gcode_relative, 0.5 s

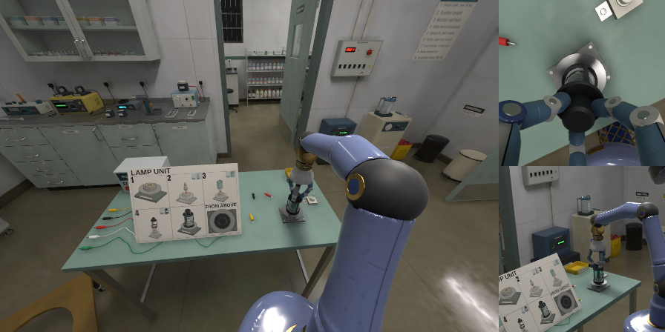R 518 -68 954, 0 0 -100, -86 -52 0, 25, tips 0 -22 146, 11 13 145, -22 6 146. Camera 28 148 1467, 81 -2 -59, -3 -100 0

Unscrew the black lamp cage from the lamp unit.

G91 G1 X1.7 Y1.7 Z0.2 A0.4 B-0.2 C56.6 S10.1
M100 (index) 1.9 -3.0 0.2
M100 (middle) 1.8 1.8 -0.7
